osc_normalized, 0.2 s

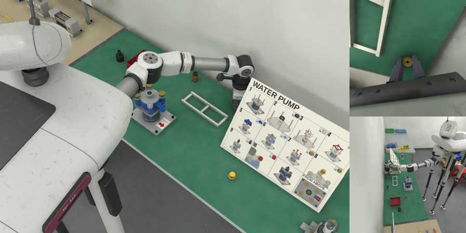R 830 -267 15, -1 1 -100, 95 32 0, 23. Base. Camera -206 -543 1250, 55 30 -78, 47 -88 -1

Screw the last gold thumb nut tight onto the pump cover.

[-0.006, 0.011, 0.118, 0.001, 0.000, 0.013, 0.68, 0.000, 0.000, 0.000]
